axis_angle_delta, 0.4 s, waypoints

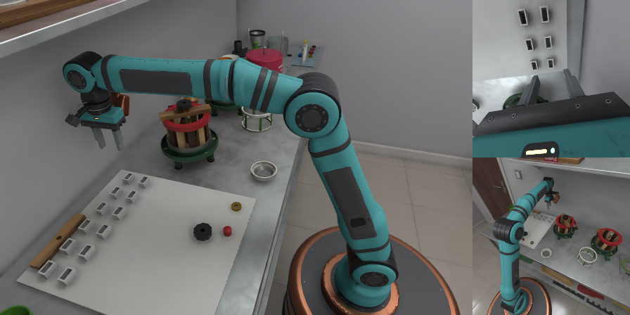R 792 -360 995, 2 -2 -100, 90 -44 3, 47. Base. Camera 600 414 1499, -18 -76 -62, -97 25 -2

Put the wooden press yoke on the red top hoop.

position: 10.2 11.1 -5.4; rotation: -0.09 -0.27 -0.96 3.0
base: 0.0 0.0 0.0
